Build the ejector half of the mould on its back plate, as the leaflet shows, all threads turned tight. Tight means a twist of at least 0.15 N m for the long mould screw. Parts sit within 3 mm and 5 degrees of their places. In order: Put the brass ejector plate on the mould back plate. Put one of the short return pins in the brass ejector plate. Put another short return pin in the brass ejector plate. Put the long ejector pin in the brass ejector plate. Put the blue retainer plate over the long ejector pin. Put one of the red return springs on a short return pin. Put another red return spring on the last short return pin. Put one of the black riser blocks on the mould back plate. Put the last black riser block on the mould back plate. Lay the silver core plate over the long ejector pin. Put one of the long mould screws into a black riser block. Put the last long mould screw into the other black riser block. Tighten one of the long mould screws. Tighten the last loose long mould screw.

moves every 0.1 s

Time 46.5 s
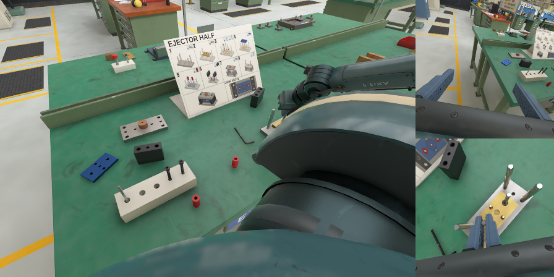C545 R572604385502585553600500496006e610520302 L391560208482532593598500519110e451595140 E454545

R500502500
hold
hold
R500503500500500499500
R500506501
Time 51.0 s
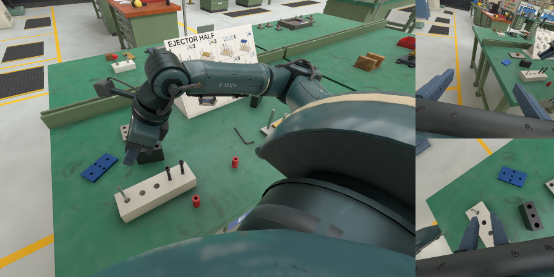C545 R456583316449585489480500598022e555555349 L391560208482532593598500519110e451595140 E454545

R474508467500485501500
R482520479500489501500e479511499
R492525489499494500500
R497519496
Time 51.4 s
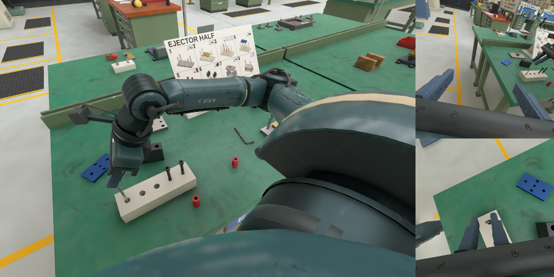C545 R449591308451585482466500594022e544560350 L391560208482532593598500519110e451596140 E454545

R500511499
hold
hold
hold
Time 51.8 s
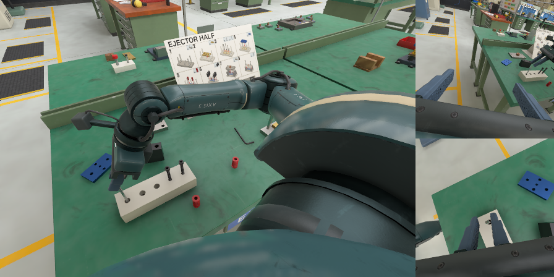C545 R449593308450585482467500594022e544562349 L391560208482532593598500519110e451596140 E454545

R499507501
R499514501501501500500
R500517501
R500516500
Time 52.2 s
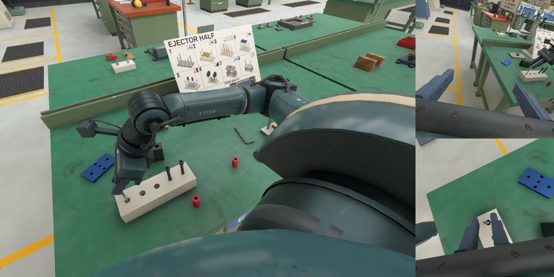C545 R449599308450585483467500595022e545564349 L391560208482532593598500519110e451596140 E454545

R500513500
R500510500
R500508500
R500505501
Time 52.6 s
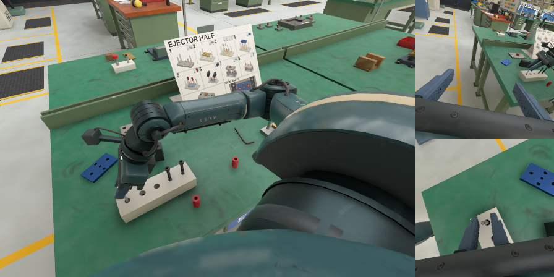C545 R449603308450585483467500595022e546566348 L391560208482532593598500519110e451596140 E454545

hold
R500500500
R500500499500500500478
hold
